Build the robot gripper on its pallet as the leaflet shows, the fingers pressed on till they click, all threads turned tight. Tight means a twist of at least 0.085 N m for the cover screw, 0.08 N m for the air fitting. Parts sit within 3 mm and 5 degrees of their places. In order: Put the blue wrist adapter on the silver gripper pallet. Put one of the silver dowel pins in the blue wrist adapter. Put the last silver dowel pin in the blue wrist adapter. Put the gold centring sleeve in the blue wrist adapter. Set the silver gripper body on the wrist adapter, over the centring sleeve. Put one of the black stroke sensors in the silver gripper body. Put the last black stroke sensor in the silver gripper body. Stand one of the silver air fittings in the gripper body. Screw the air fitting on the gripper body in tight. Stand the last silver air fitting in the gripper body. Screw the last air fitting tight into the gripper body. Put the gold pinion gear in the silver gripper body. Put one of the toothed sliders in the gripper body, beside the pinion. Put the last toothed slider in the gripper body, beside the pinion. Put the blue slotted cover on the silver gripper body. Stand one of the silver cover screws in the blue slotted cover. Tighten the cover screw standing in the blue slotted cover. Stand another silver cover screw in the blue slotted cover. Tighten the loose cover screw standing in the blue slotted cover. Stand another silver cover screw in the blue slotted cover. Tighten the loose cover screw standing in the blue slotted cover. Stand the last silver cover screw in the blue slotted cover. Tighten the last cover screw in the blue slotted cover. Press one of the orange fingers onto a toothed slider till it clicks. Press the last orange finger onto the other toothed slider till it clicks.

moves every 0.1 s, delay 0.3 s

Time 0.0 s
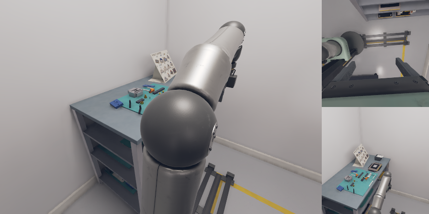C529 R548562360500600500556500583110e504529286 E444529

hold
R500499500
R500495500e500495500
R500490500e500490500
R500486500e500485499
R500482500e500482500
R500478500e500480501
R500475500e500480502
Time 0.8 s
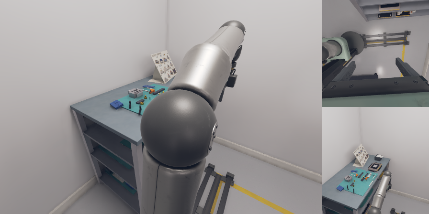C529 R548561360500600500556500583110e504528286 E444529

R500476500e501480501
R500479500e500480500
R500481500e500480500
R500482500e500480500
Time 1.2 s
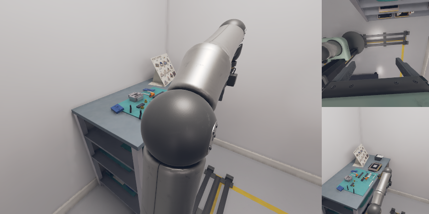C528 R548560360500600500556500583110e504529286 E444529

R501481500e500480500
R500479500e500480500
R500480500e500480500
R500480500e500480500
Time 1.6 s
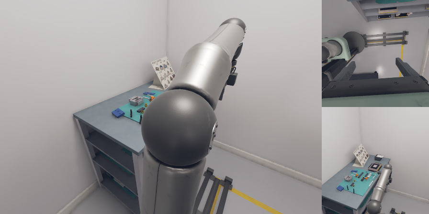C528 R548560360500600500556500583110e504528287 E444529

R500480500e500480500
R500481500e500480500
R500481500e500480500
R500481500e500480500
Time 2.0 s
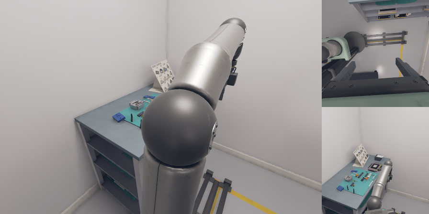C529 R548560360500600500556500583110e504529287 E444529

R500480500e500480500
R500480500e500480500
R500480500e500480500
R500480500e500480500
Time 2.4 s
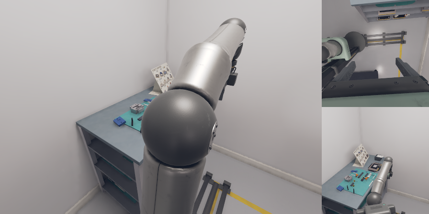C528 R548560360500600500556500583110e504529287 E444529

R500480500e500480500
R500480500e500480500
R500480500e500480500
R500480500e500480500
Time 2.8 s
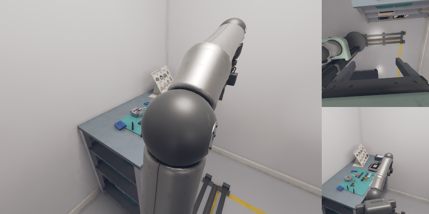C529 R548560360500600500556500583110e504528287 E444529

R500481500e500480500
R500484500e500480499
R500488500e499481498
R500493500e499488498
